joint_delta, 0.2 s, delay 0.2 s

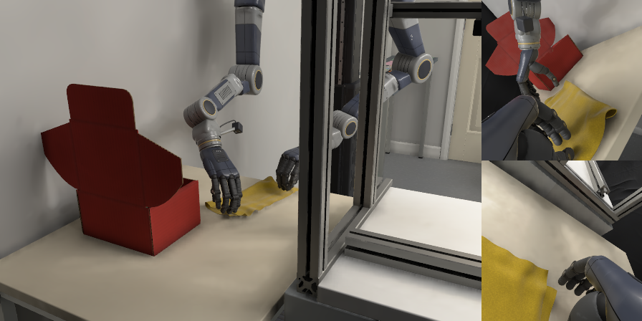R joints -12 21 5 59 31 -58 -73, 519 -55 35, 11 -6 -99, 41 91 -1, 63, tips 15 8 124, 21 85 125, 4 87 125, -12 85 122, -27 85 109. L joints -14 -28 -14 86 3 0 -10, 314 18 20, 33 -18 -93, -81 46 -37, 10, tips 15 -34 124, 21 -59 125, 4 -59 125, -13 -60 122, -28 -62 109. Torso joints 742. Base. Camera 1452 559 549, -81 -49 -34, -51 86 -3

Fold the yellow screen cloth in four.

R481472506537449544615485t500507500i500491500m500491500r500493500l500494500 L499501501494500502500509t499508501i500500500m500501500r500500500 B500500500
